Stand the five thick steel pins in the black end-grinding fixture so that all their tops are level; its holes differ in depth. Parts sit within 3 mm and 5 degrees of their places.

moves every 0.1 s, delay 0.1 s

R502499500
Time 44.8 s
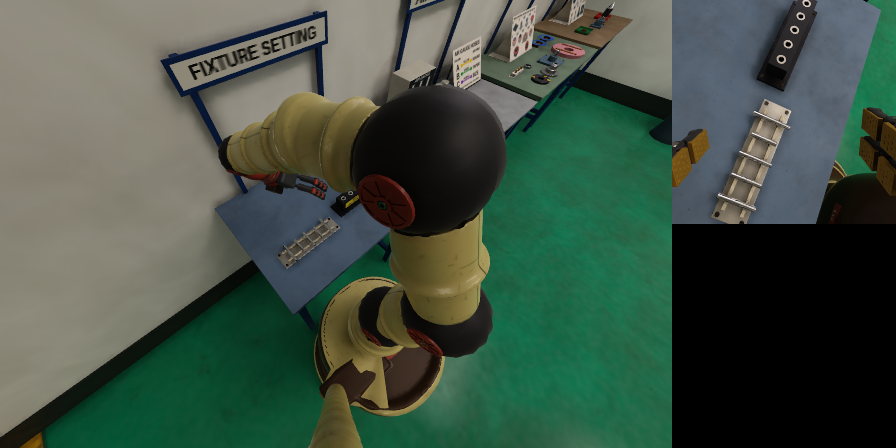C558 R478639371538584538589477461132e521530284

B500500494
B500500480
B500500461
B500500446
B500500439
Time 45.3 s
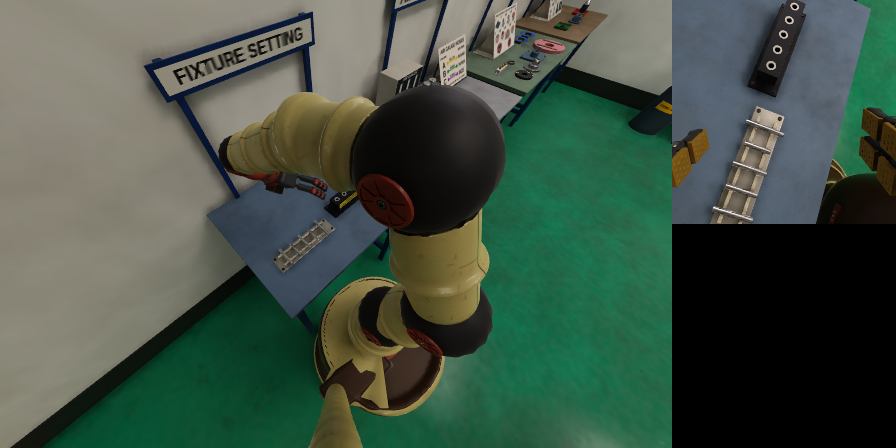C558 R478639371538584538589477461132e520530284

B500500442
R501498499 B500500453
B500500471
hold
hold
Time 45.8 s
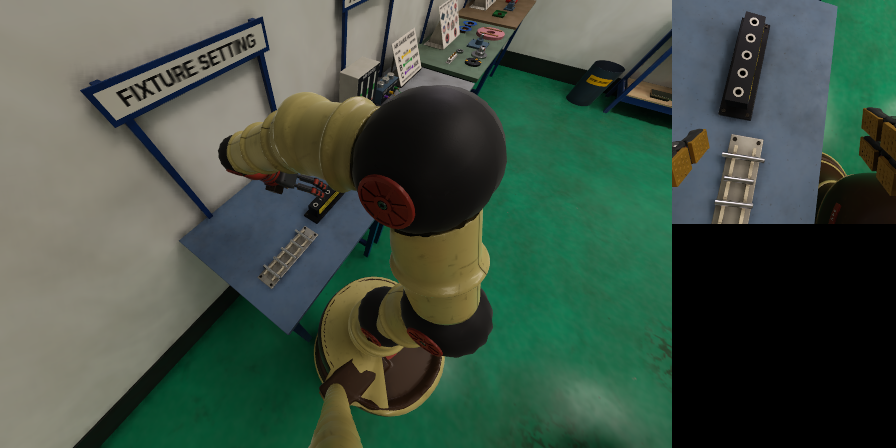C558 R478639371538584538589477461132e520530284

hold
R502505498500500501460 B500500500
R503513496501502503460
R504523494506508510460
R504530492512515519500
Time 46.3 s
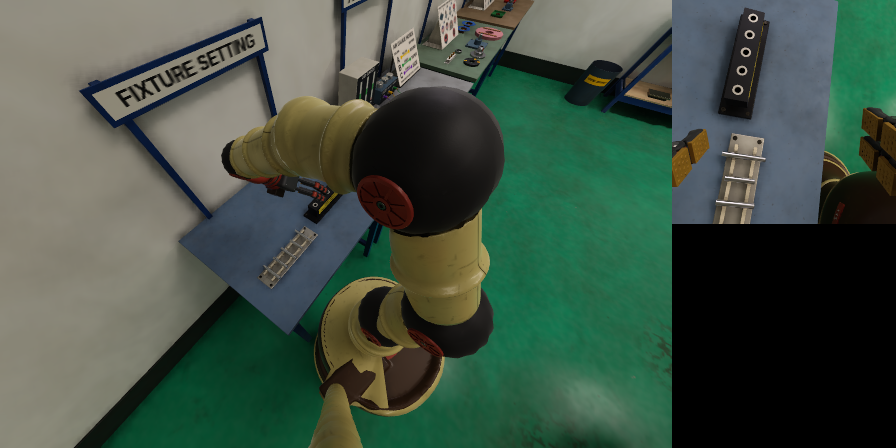C558 R479642370537585538589480459132e521531284

R505537489516521528500
R505540489516526535460
R504541489513529540460
R503541490509531542460
R502541490504532543460
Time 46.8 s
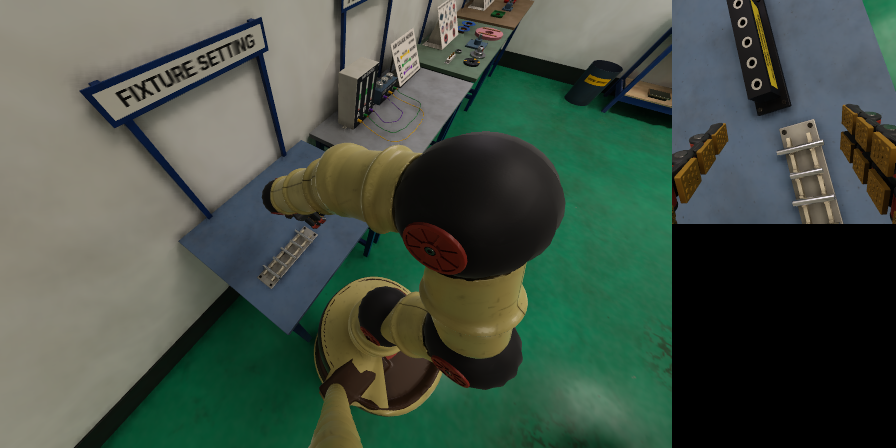C558 R480662366509586550559536428101e529534277

R502541490498533544460
R502542490491532543460
R502540491486531540460
R502534494485525532460
R501526497487519523465e475487548
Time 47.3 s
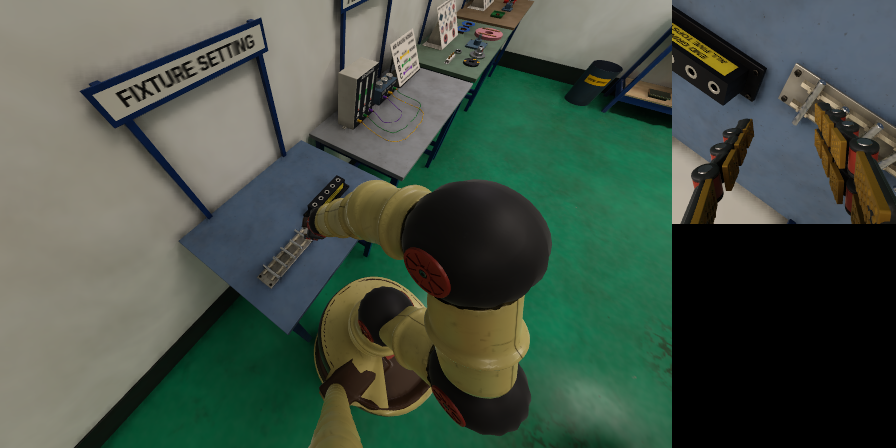C558 R479683362474585545480541411055e532543275

R501522498488514518500
R501521496488513517500e487503541
R502525494486514517500
R500528496486515516500
R500524498490510511500
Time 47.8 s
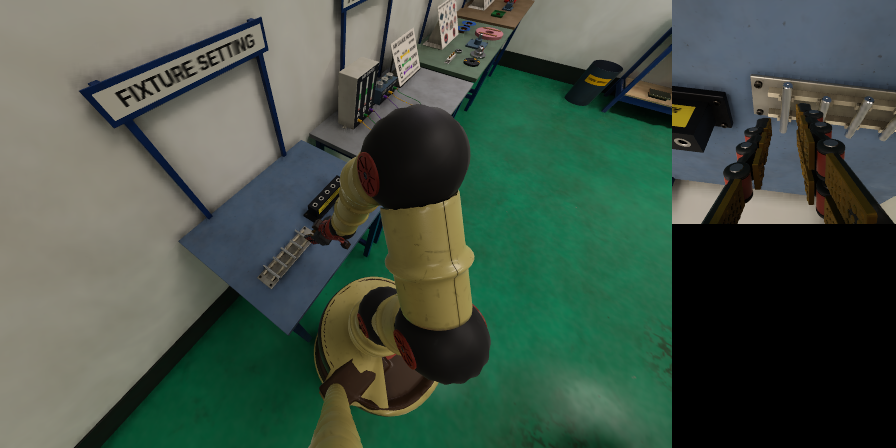C558 R480696360458584535449510415024e523541297

R500518500495505506500
R500508500499501502500
R501502499
hold
hold
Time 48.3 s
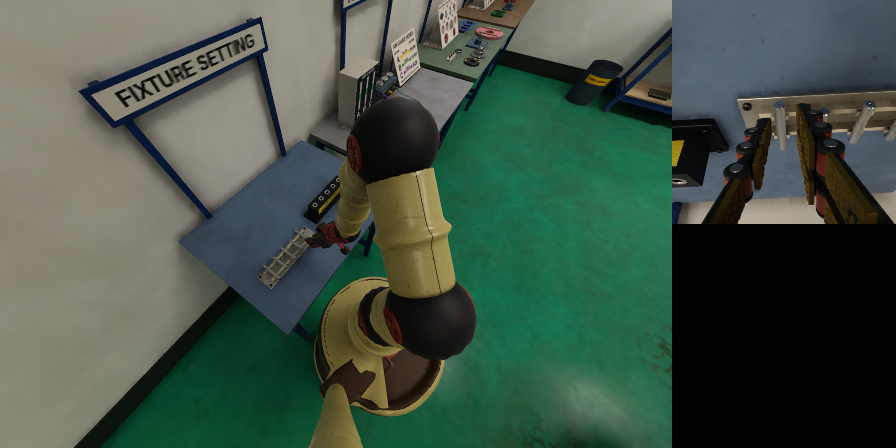C558 R479702359454583532443500418024e521546309

hold
hold
hold
R501497499
hold
hold
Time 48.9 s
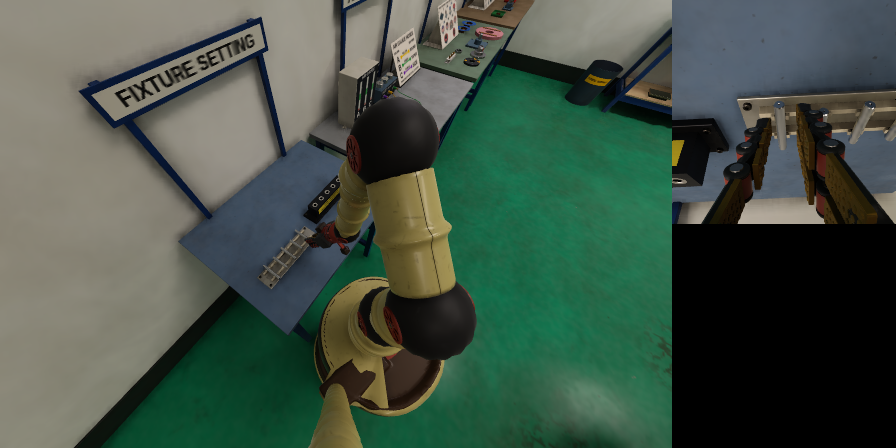C558 R479702359454583532443500418024e521546308

hold
R500503502
R499508504
R497513505
R497514506
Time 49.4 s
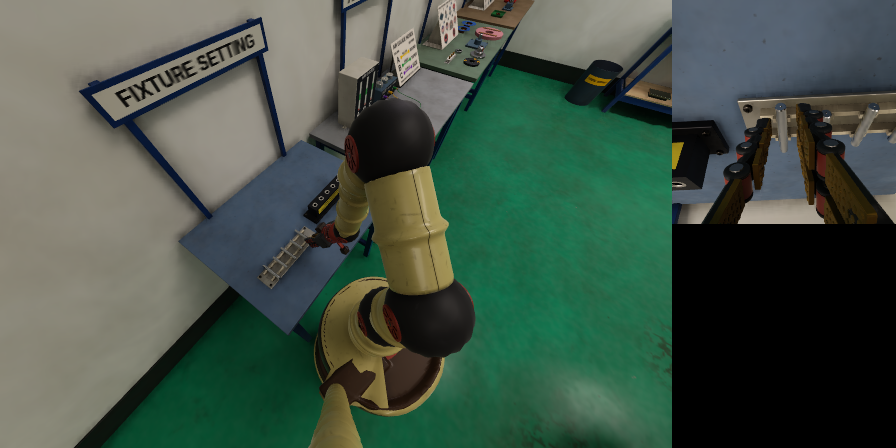C558 R479704361454583532443500418024e520547310

R497513505
R497509504
R498506501
R499502501
R500500500
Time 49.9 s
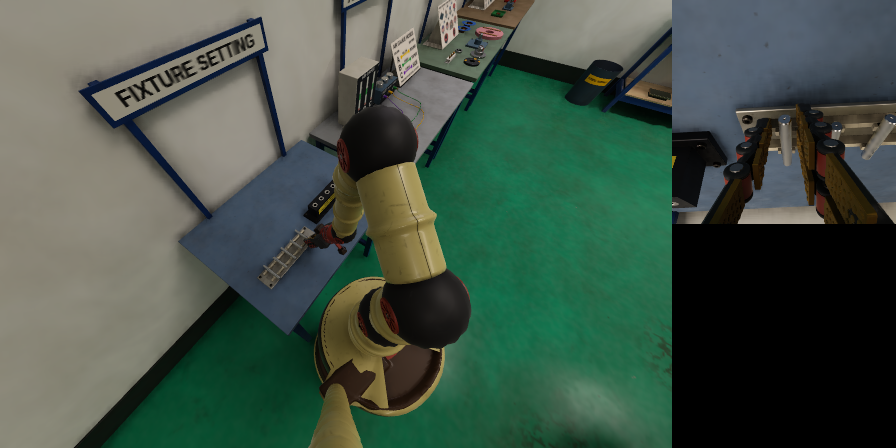C558 R477710363454583532443500418024e518552315

hold
hold
R501499500500500500476
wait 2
R500498499
hold
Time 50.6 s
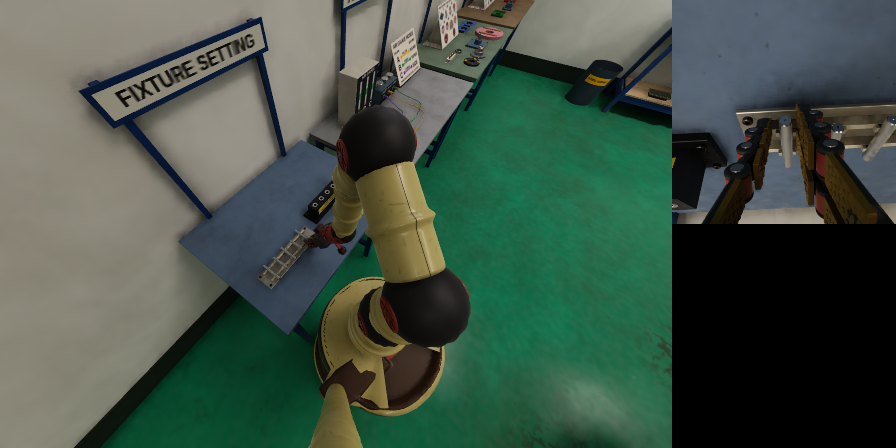C558 R477710363454583532443500418021e517553316

hold
hold
hold
hold
hold
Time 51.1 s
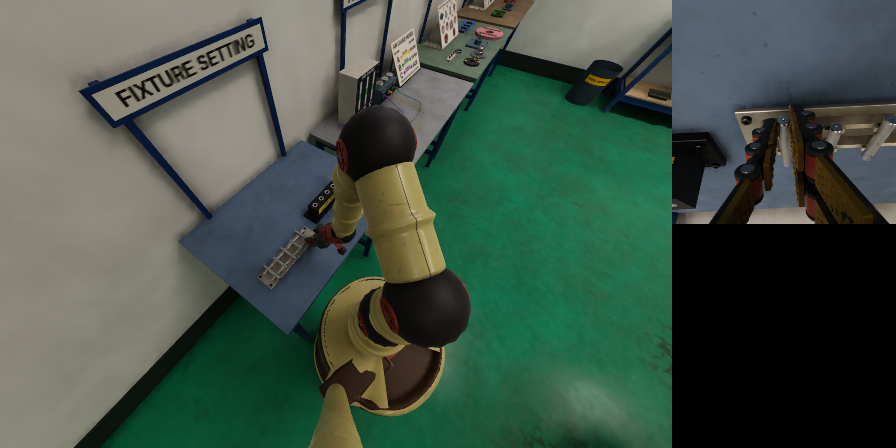C558 R477710363454583532443500418011e517553316

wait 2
R501492500
R502485500502498500500
R504476502509488497500
R506472503516478493500
R508468508524468489500
R510467511528462487500
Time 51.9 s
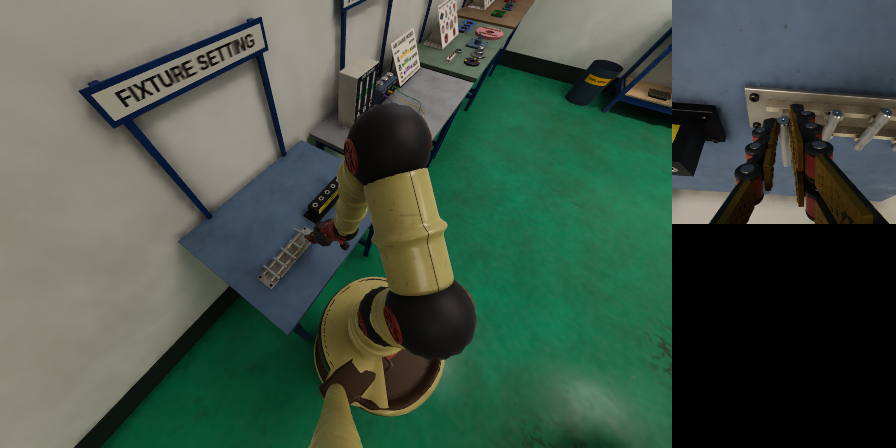C558 R478703364453581534456512411011e521548309

R510468515531459485500
R510471517532460484500
R509475519533461483500
R508475520534462482500
R506476521535463481500
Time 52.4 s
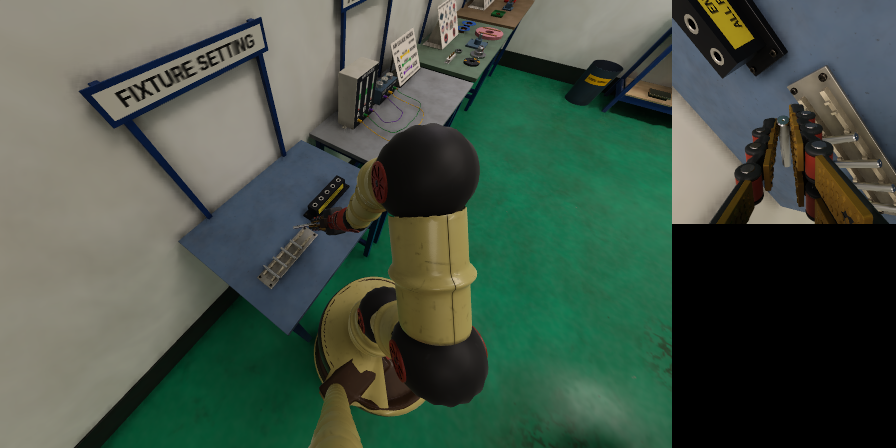C558 R482688371447574541526560425011e528545294

R505478521535464481500
R504479523535464480500
R503480525535465479500
R502481527536466478500
R500483528536467478500
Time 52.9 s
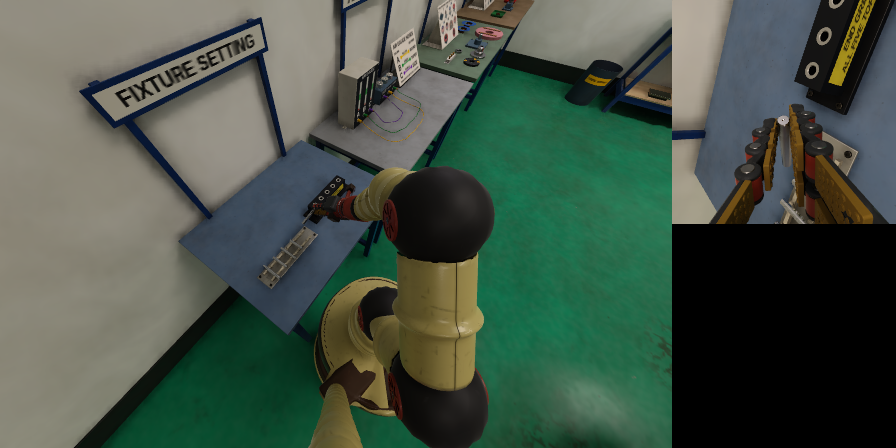C558 R484678383443566549576565501011e531551285

R498486530536470478500
R496489530534472480500e500519507
R495495527529477482500e499513517
R495501523522483486500
R496506515513490492500e498508518
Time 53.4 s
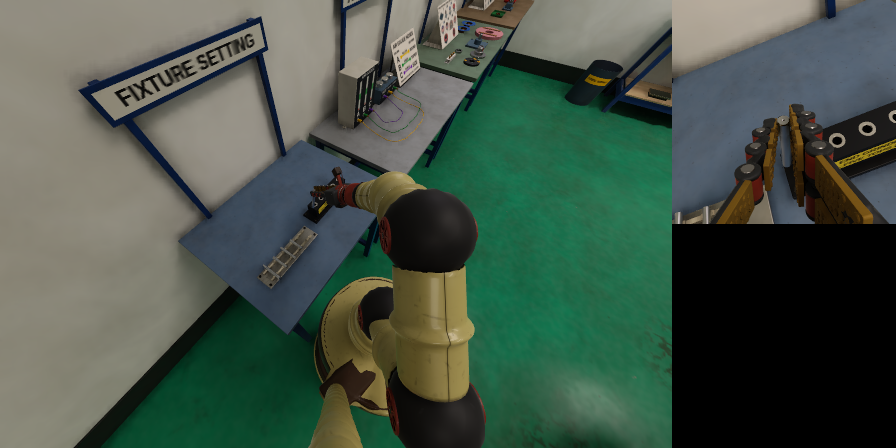C558 R483672398439557554573515566011e531559287

R498507506506496497500e498504516
R500505501e499501511
R501502499e499502505
Re500501502
hold
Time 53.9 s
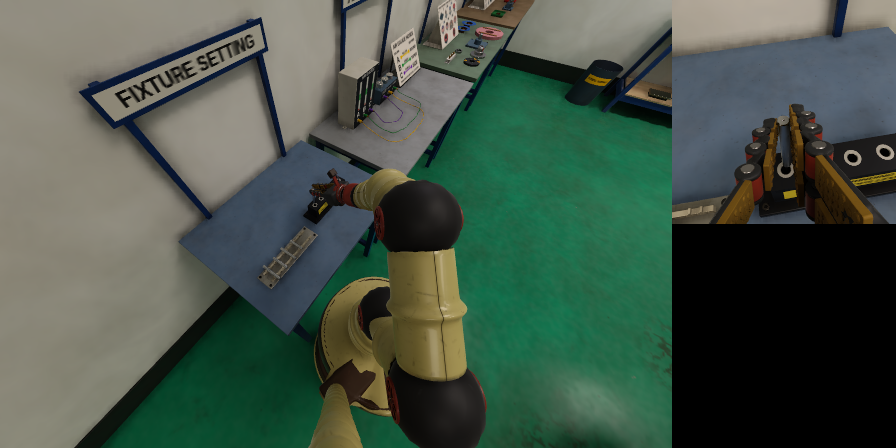C558 R481676402438555556568501574011e530563292

hold
R500499499
R501501497e500500503
R502503496501500500500
R502504496
R501504498
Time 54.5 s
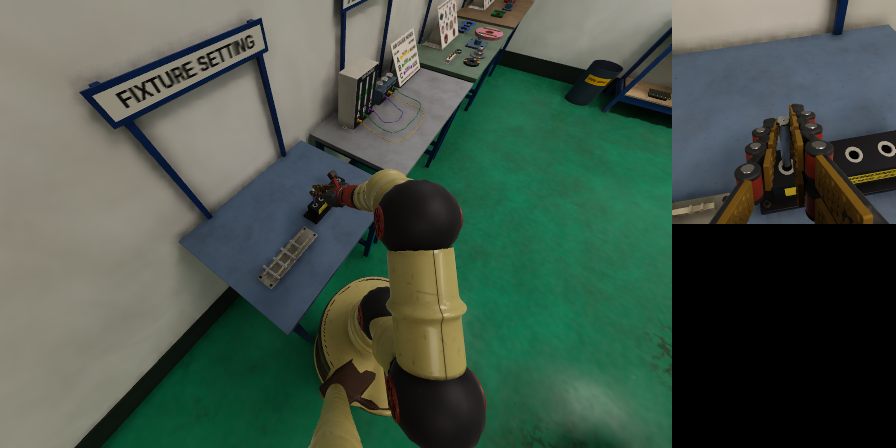C558 R482678401438555556568501574011e530563292

R501504499
R501504500
R501505499
R500504499
R500504499
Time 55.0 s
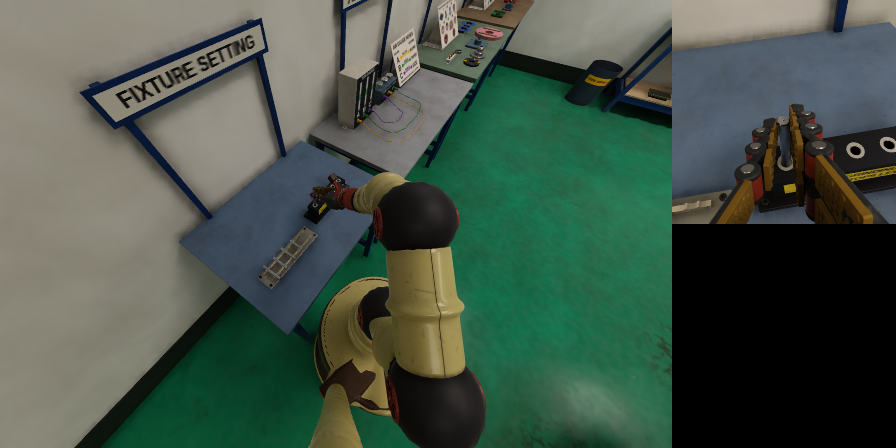C558 R482681401438555556568501574011e530565293

R501504499
R501504499
R501504499
R500504499
R501505499
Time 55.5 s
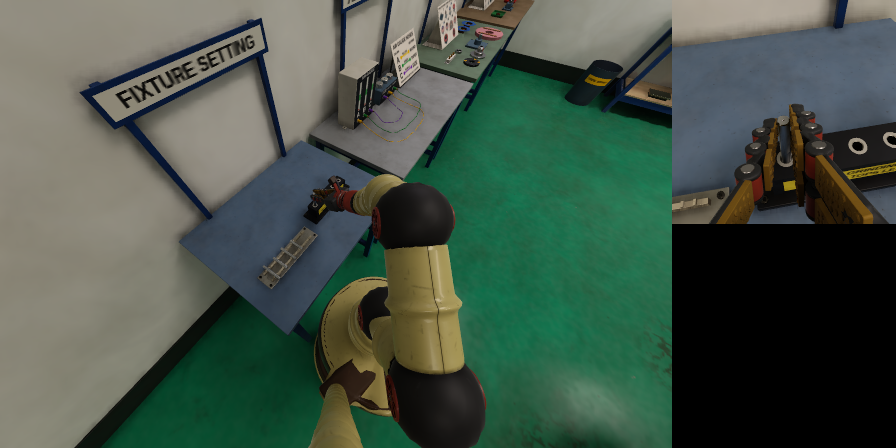C558 R482683401438555556568501574011e530567294

R501504499
R501504499
R500504499
R500504499
R501504499
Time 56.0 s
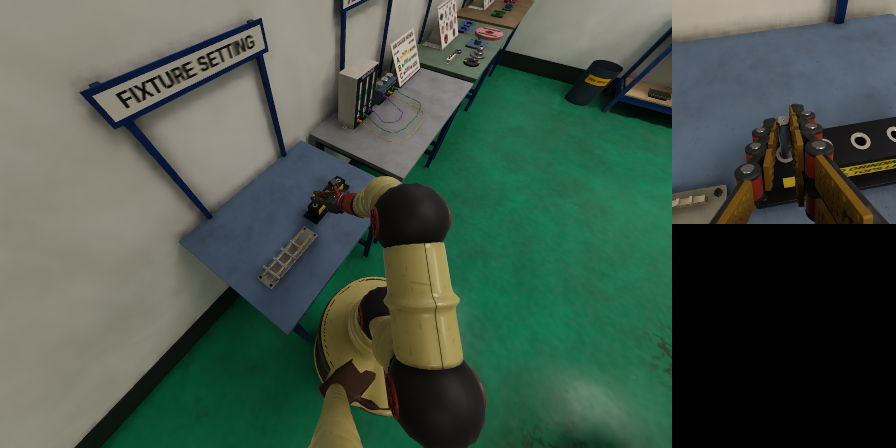C558 R482687401438555556568501574011e530569296

R501504499
R501504499
R501504499
R501506498
R500499499500500500500
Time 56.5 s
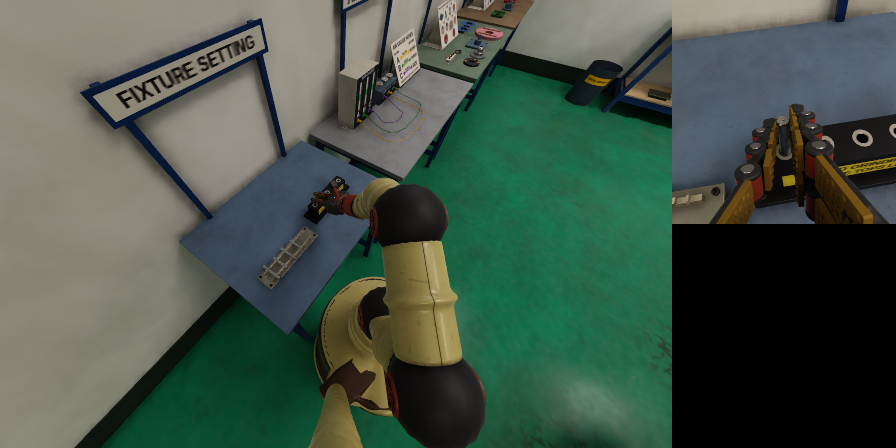C558 R482688402438554557568500574011e530570297

hold
R500498499499500499500
R501499499
hold
hold
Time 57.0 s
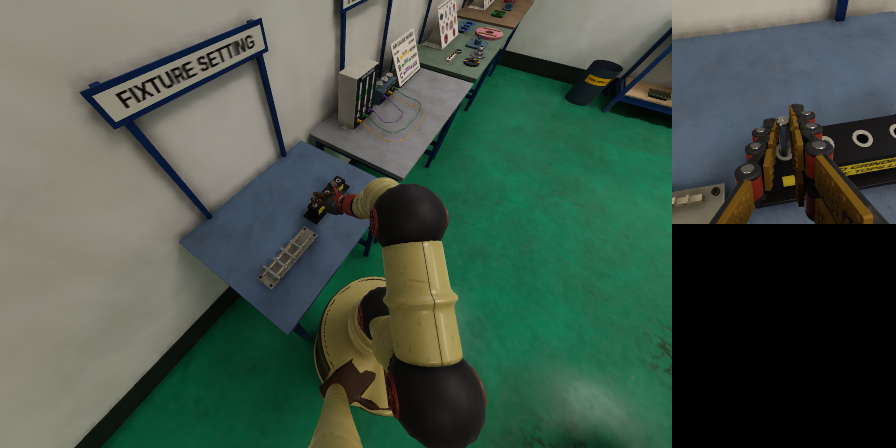C558 R482688401438555556568500574011e530570296

R501494498
R501488498
R501477499
R502470500499500500500
R505468506499501500500
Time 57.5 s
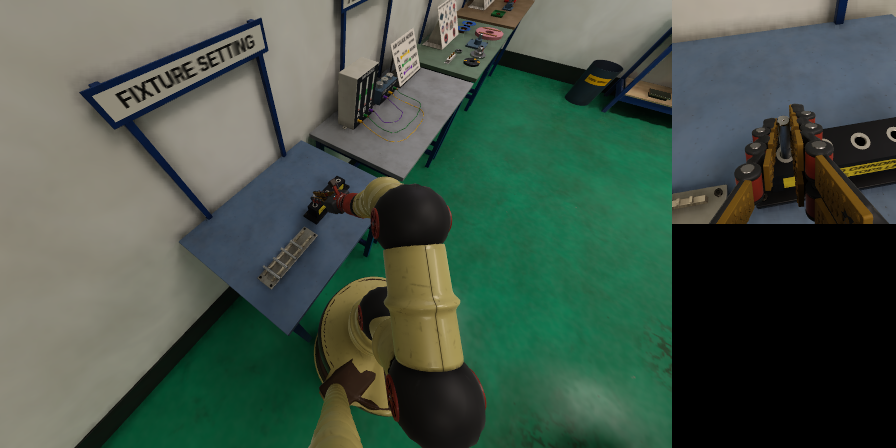C558 R482685401438555557568500574011e530567294

R509474513500502500500
R514486520500504500500
R516497522500504500500
R513504516500503500500
R507504509501502500500
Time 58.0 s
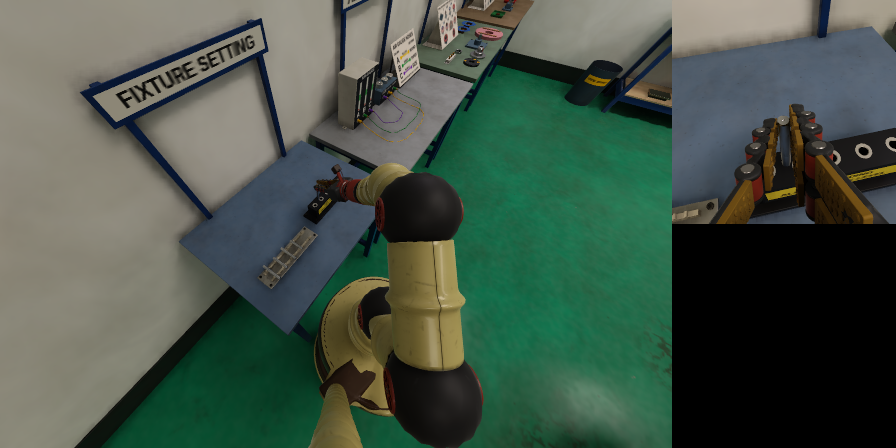C558 R486676408441556558571501571011e531562296

R503502502501502500500
hold
hold
hold
hold
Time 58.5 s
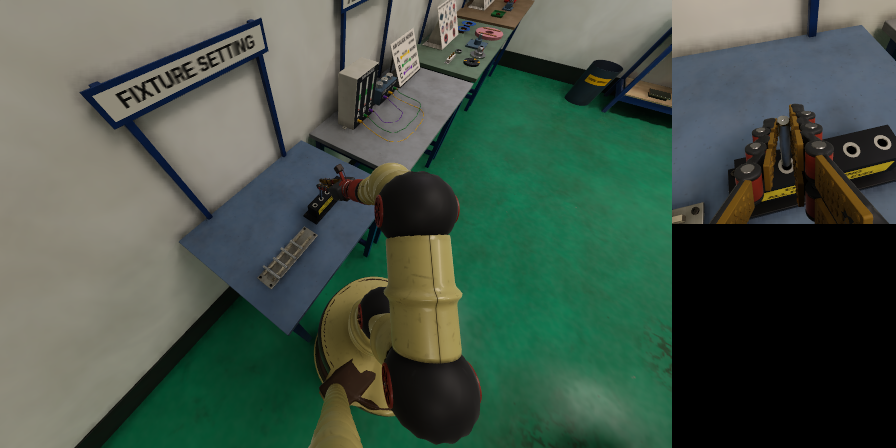C558 R488677410442555560572500569011e531564297

hold
R501500499500500499500
R501502499
R500503498
R500504498
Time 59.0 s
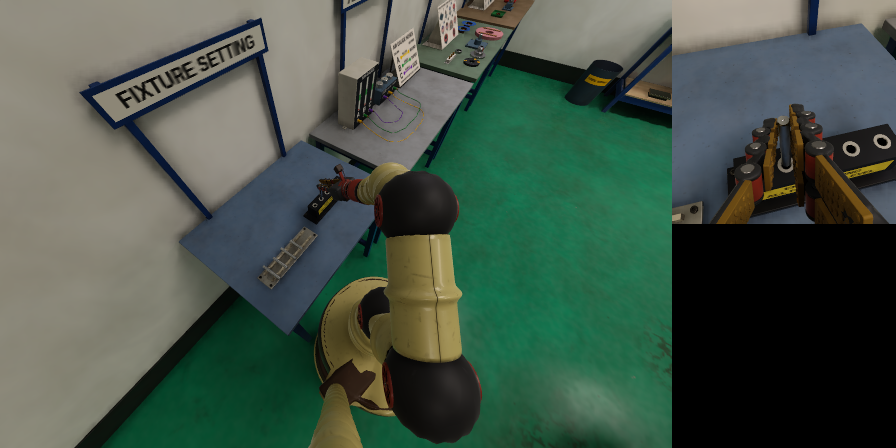C558 R488678410443556560572500569011e531564297

R500504499
R501505499
R501504499
R501504499
R500504499
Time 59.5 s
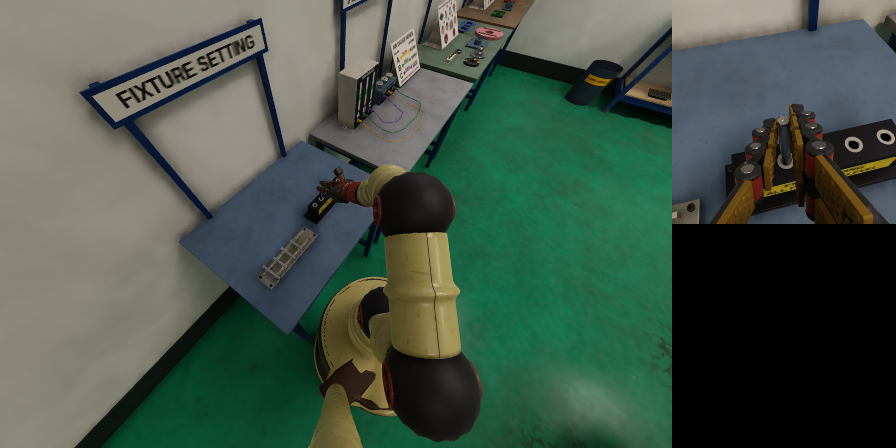C558 R488681410443556560572500569011e531566298

R500504499
R500504499
R501504498
R501505498
R501504499
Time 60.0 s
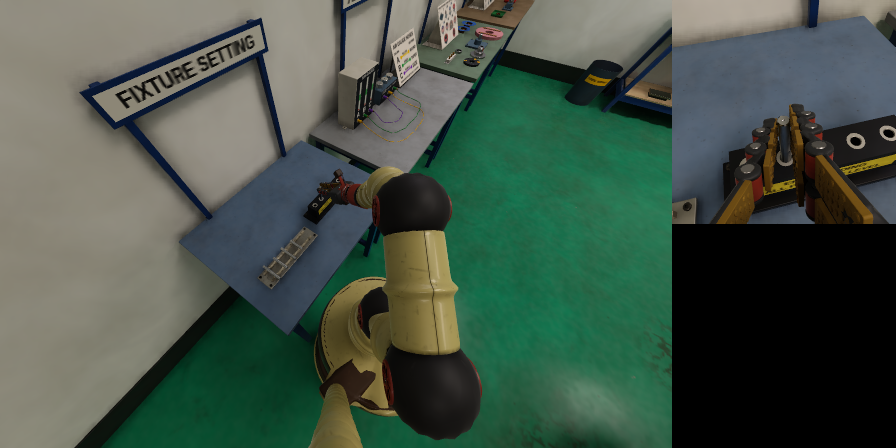C558 R488684410443556560572500569011e531567299

R501505499
R500507499
R500499499
hold
hold
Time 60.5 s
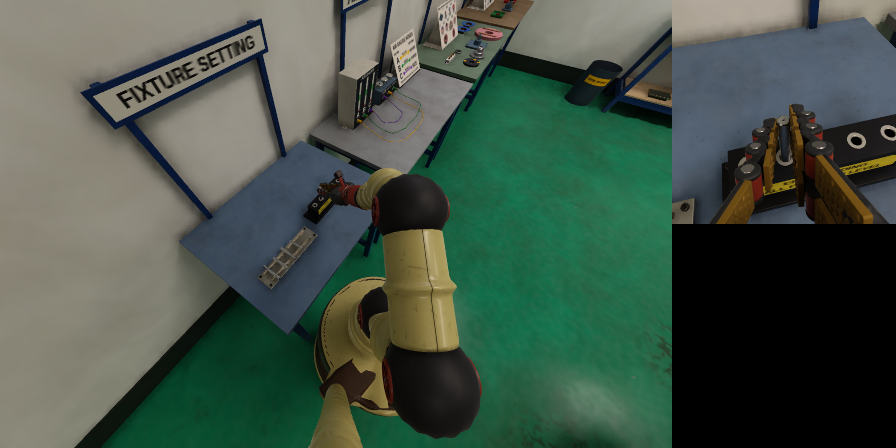C558 R488684411442555560572500569011e530568301

hold
hold
hold
R501495499
R501490499
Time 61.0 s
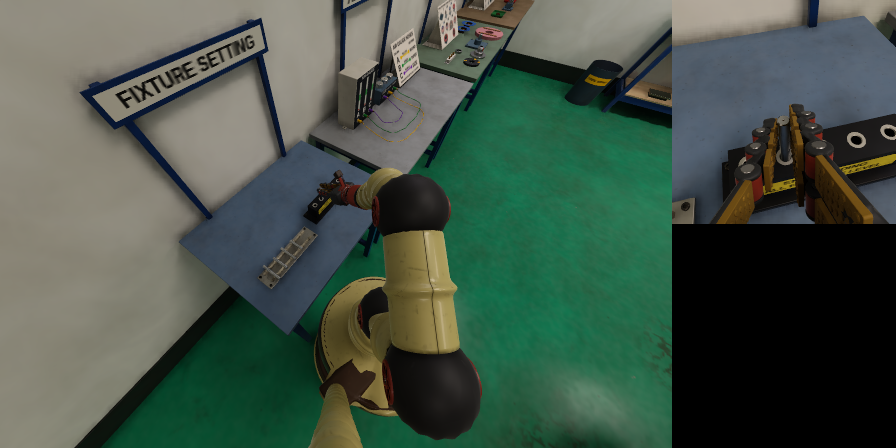C558 R488684410443556560572500569011e531568300

R501480499
R502474500
R506476507500502500500
R511483515500503500500
R514493521500503500500
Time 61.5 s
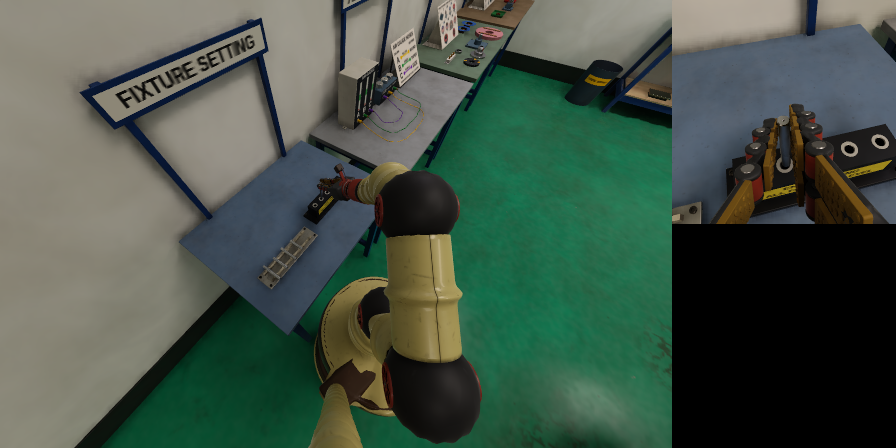C558 R489676411444556561573500568011e531563297

R515500521500503500500
R511504514500503500500
R506504506
R502502500
R500500498501501500500
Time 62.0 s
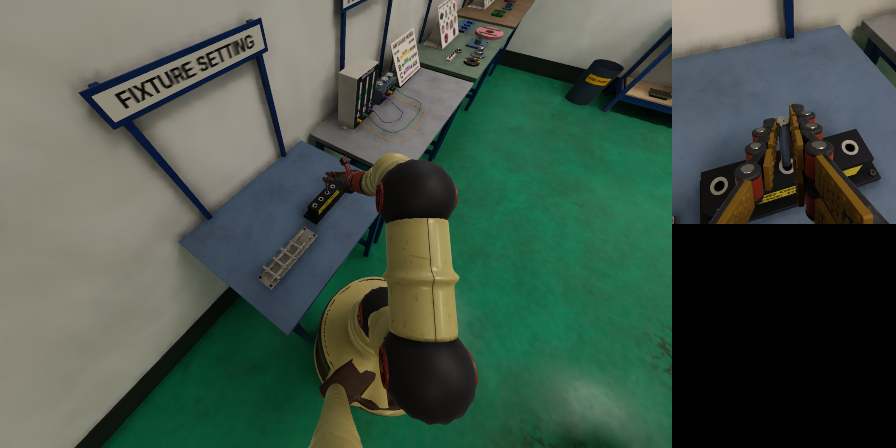C558 R494677419446557562576500565011e532564302

R500498499
hold
hold
R501499499
R501501499
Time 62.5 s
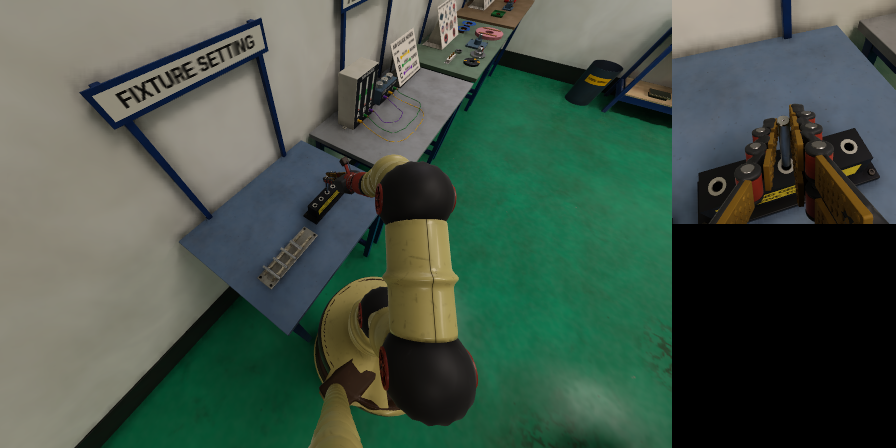C558 R495677420447556563577500564011e532564302

R501503498
R500504498
R500504499
R500504499
R500504499
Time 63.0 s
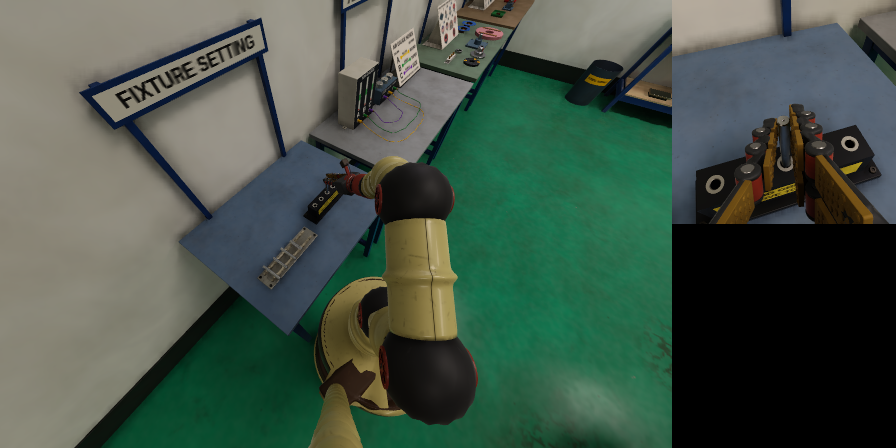C558 R495679420447556563577500564011e532566303

R500504498
R500504498
R501504499
R501504499
R500504499
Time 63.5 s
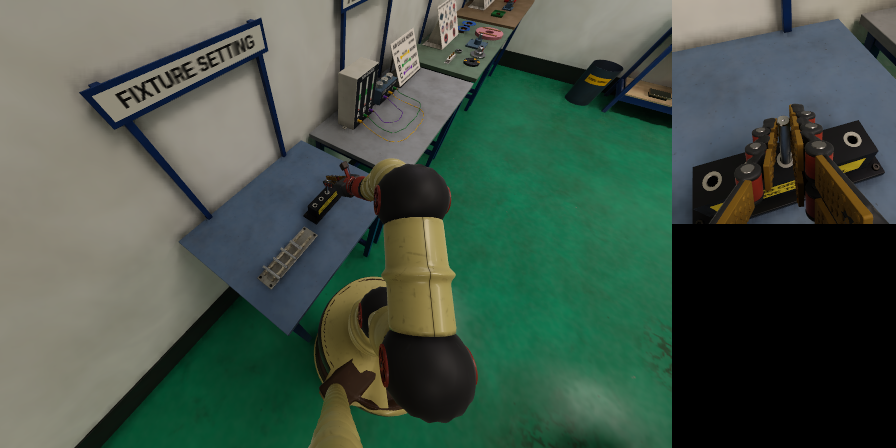C558 R495682419447556563577500564011e532568304

R500504498
R500504498
R501504499
R501504499
R500505499
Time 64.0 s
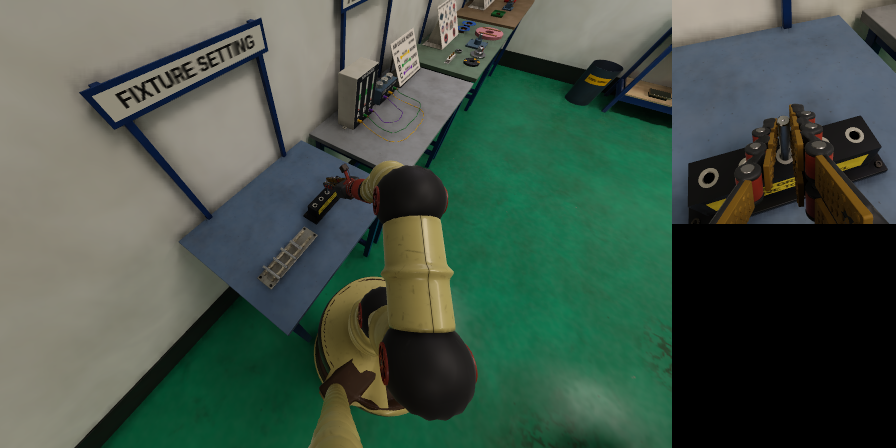C558 R495685419447556563576500564011e532569305

R500505499
R500504499
R501503499
R501504498
R501504498
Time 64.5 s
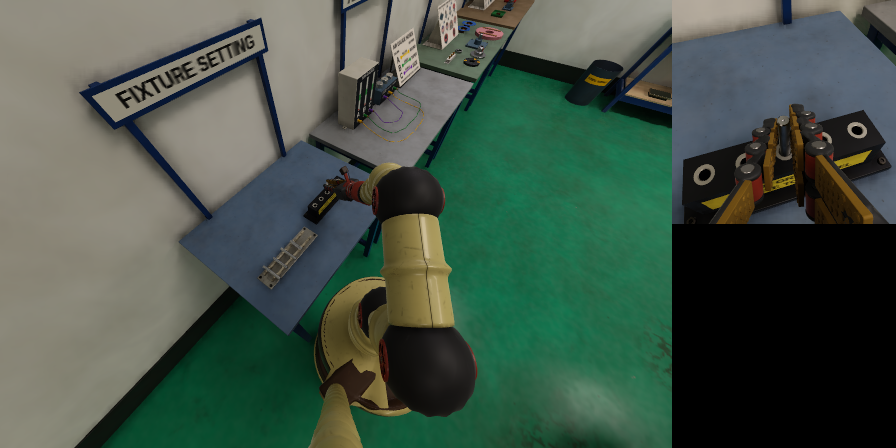C558 R495688420447556563576500564011e532571307

R500504499
R500504499
R500504499
R501504499
R501504499
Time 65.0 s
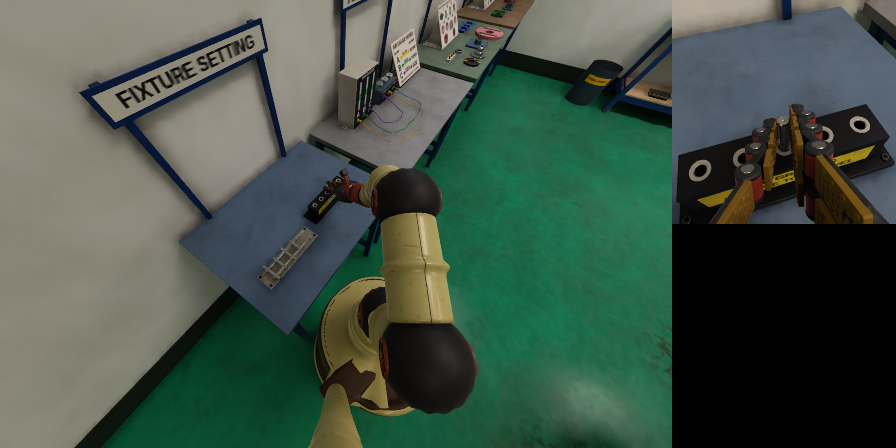C558 R495691419447556563576500564011e532573308

R501504498
R501504498
R500498499
hold
hold
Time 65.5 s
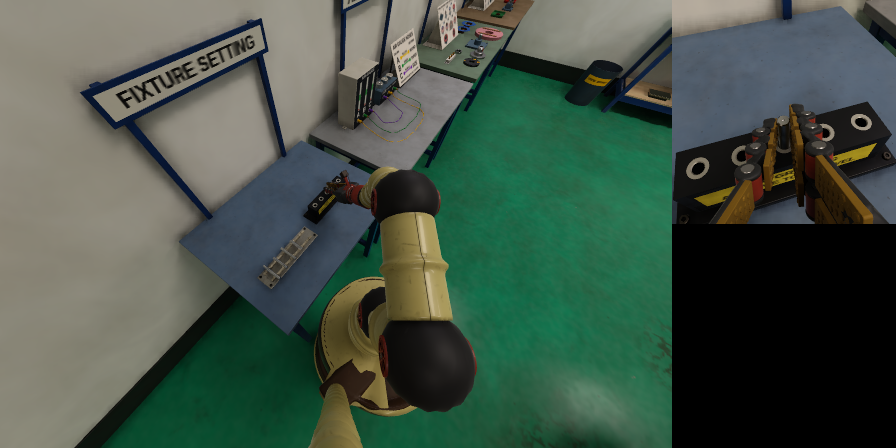C558 R495692420446555564576500564011e532575309

hold
hold
hold
R501498499500500500510
hold
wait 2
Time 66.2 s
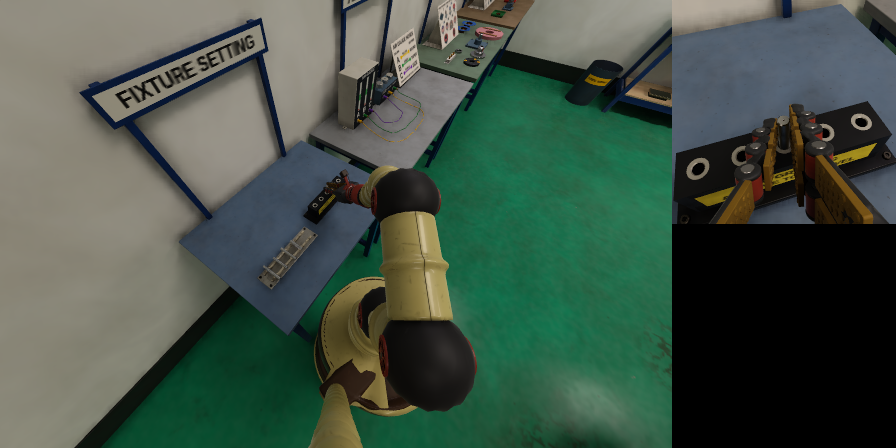C558 R495692420447556563576500564011e532574308

hold
R500499498
R500499498
hold
R501496498
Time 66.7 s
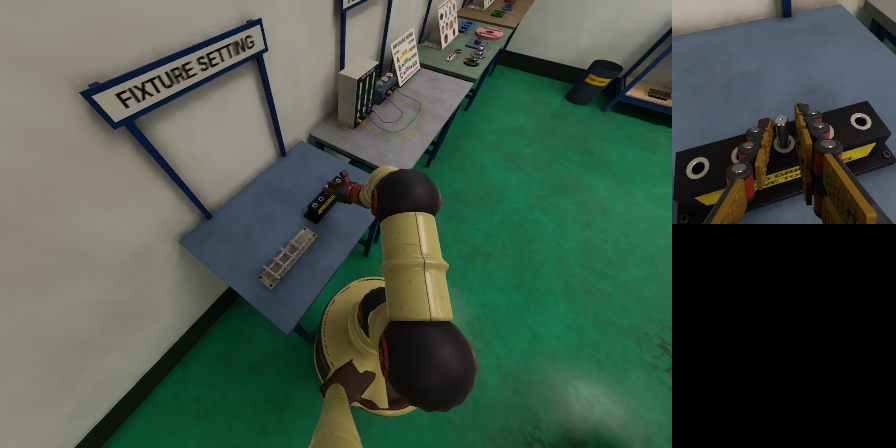C558 R495692419447556563577500564021e531574308

R504492495500500501500
R504488488497502503500
R501485475492507507500
R494486462485513512500
R485491449478519518500
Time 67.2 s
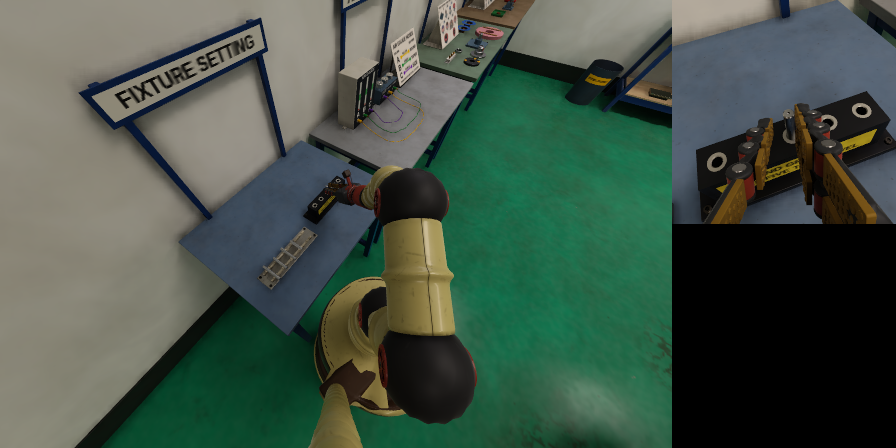C558 R496688413447557563580509559021e532570304

R479496443473523522503
R475500442470526525500
R475502444469528525500
R475504447468529525500
R476504448468530524500
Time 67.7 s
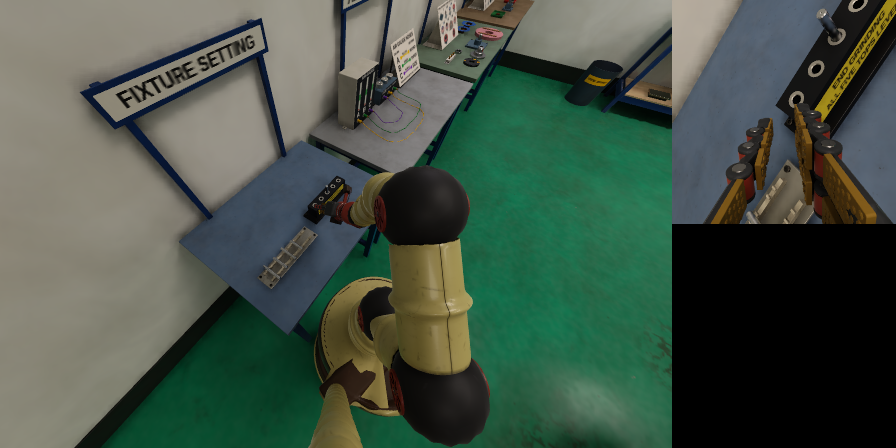C558 R485688386449565556581558506022e529557292

R476505449468531523500
R475506449468532522500
R475507449469533522500
R475507450469534521500
R475508449469535520500
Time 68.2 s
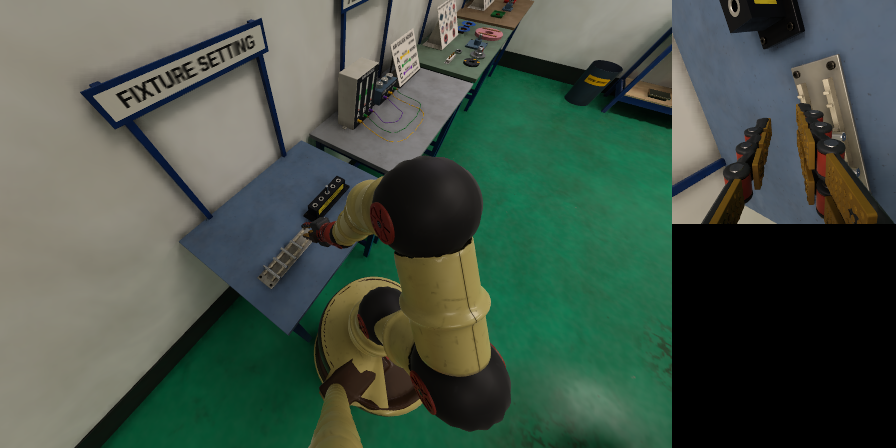C558 R473691361451573547537567435024e527548286

R474509449469535519500
R472511447470535518500
R472512447471534517500
R471514448473533515500
R473516452476529512500
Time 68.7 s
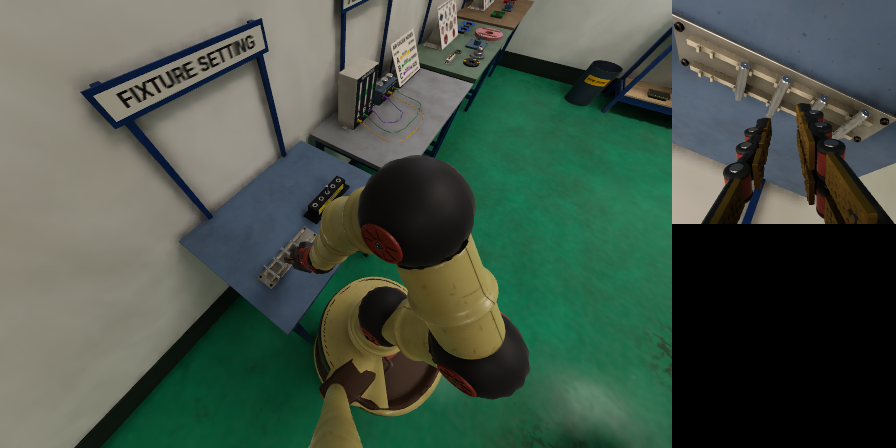C558 R460696336454580538470526408024e522545283

R476518460481523509500
R482517471487515507500
R489514483493507504500
R494508492497502502500
R498503496
